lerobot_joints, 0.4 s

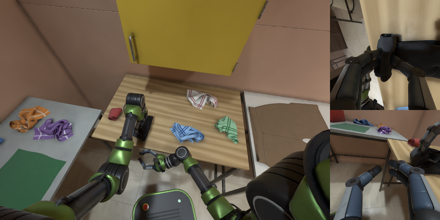R joints -18 -17 95 72 -80 -13, 367 80 800, 48 85 -21, 87 -42 26, 14, tips 0 -16 145, 12 15 147, -12 15 147. L joints -18 20 86 3 -95 163, 524 90 828, -39 28 -88, 72 -51 -48, 17, tips 0 18 146, 12 -16 147, -12 -16 147. Torso joints 600. Base. Head -9 54. Camera 105 -11 1595, 57 -9 -81, -15 -99 0
{"right_j1.pos": -18.4, "right_j2.pos": -17.1, "right_j3.pos": 95.3, "right_j4.pos": 72.5, "right_j5.pos": -80.1, "right_j6.pos": -13.0, "right_grip.pos": 11, "right_thumb_x.pos": 0.0, "right_thumb_y.pos": -15.8, "right_thumb_z.pos": 145.4, "right_index_x.pos": 11.5, "right_index_y.pos": 15.1, "right_index_z.pos": 146.7, "right_middle_x.pos": -11.5, "right_middle_y.pos": 15.1, "right_middle_z.pos": 146.8, "left_j1.pos": -18.1, "left_j2.pos": 19.8, "left_j3.pos": 86.0, "left_j4.pos": 3.4, "left_j5.pos": -94.6, "left_j6.pos": 163.2, "left_grip.pos": 14, "left_thumb_x.pos": 0.0, "left_thumb_y.pos": 18.3, "left_thumb_z.pos": 145.6, "left_index_x.pos": 11.5, "left_index_y.pos": -15.9, "left_index_z.pos": 146.5, "left_middle_x.pos": -11.5, "left_middle_y.pos": -16.2, "left_middle_z.pos": 146.6, "t1.pos": 599.7, "forward.pos": 0.0, "left.pos": 0.0, "turn_left.pos": 0.0, "pan.pos": -8.7, "tilt.pos": 54.5}

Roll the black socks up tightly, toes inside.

{"right_j1.pos": -18.4, "right_j2.pos": -17.1, "right_j3.pos": 95.3, "right_j4.pos": 72.5, "right_j5.pos": -80.0, "right_j6.pos": -13.0, "right_grip.pos": 11, "right_thumb_x.pos": 0.0, "right_thumb_y.pos": -16.6, "right_thumb_z.pos": 146.0, "right_index_x.pos": 11.5, "right_index_y.pos": 15.2, "right_index_z.pos": 146.8, "right_middle_x.pos": -11.5, "right_middle_y.pos": 14.6, "right_middle_z.pos": 146.9, "left_j1.pos": -16.6, "left_j2.pos": 13.6, "left_j3.pos": 95.5, "left_j4.pos": 7.7, "left_j5.pos": -85.2, "left_j6.pos": 162.1, "left_grip.pos": 17, "left_thumb_x.pos": 0.0, "left_thumb_y.pos": 20.1, "left_thumb_z.pos": 145.4, "left_index_x.pos": 11.5, "left_index_y.pos": -19.0, "left_index_z.pos": 146.6, "left_middle_x.pos": -11.5, "left_middle_y.pos": -19.4, "left_middle_z.pos": 146.6, "t1.pos": 599.7, "forward.pos": 0.2, "left.pos": 0.0, "turn_left.pos": 0.0, "pan.pos": -8.7, "tilt.pos": 54.4}
